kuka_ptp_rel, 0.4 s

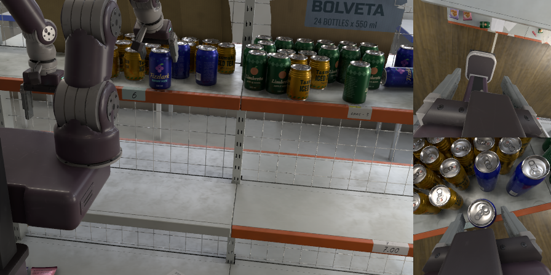R joints 4 16 3 108 -1 18 1, 552 -229 1103, 57 -5 -82, -7 -100 1, 84. L joints -29 18 10 119 0 33 29, 350 28 973, 0 0 -100, 0 -100 0, 94. Torso joints 708. Camera -783 -511 1472, 90 9 -42, 12 -99 4

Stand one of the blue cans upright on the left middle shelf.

R: PTP_REL {A1 0.03, A2 2.71, A3 0.82, A4 -1.60, A5 -0.10, A6 -1.93, A7 0.08}
